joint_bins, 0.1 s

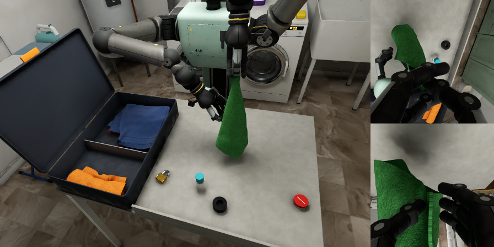R joints 105 24 -100 118 -40 5 9, 422 128 198, 0 64 -77, -100 0 0, 18, tips 0 -19 145, 23 17 147, 0 17 147, -23 17 147. L joints 165 31 -122 117 -73 40 -3, 462 176 429, 34 6 -94, 92 17 34, 0, tips 0 -4 141, 23 12 140, 0 -17 150, -23 12 140. Torso joints 685. Base. Camera 1106 271 853, -65 -30 -70, -32 94 -10

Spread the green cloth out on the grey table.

128 128 128 128 128 128 128 31 128 130 128 128 126 128 128 126 128 128 126 128 128 128 128 128 128 128 128 0 128 128 128 128 128 128 128 128 128 128 128 128 128 128 128 128
